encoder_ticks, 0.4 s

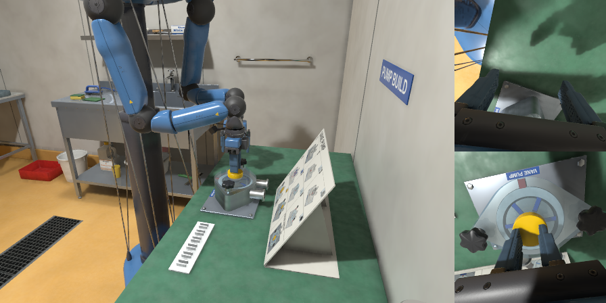R joints -36 6 98 0 -104 13, 400 14 125, 0 0 -100, -38 92 0, 28. L joints -10 -25 125 0 -100 -46, 277 180 113, 0 0 -100, 83 56 0, 94. Torso joints 819. Base. Camera 995 -783 596, -57 72 -38, 79 62 -2
1642,2120,3160,2047,864,2199,28,1931,1763,3469,2048,912,1528,94,819,0,0,2048

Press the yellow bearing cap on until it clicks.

1641,2120,3162,2047,863,2200,0,1931,1764,3469,2048,912,1528,94,819,0,0,2048
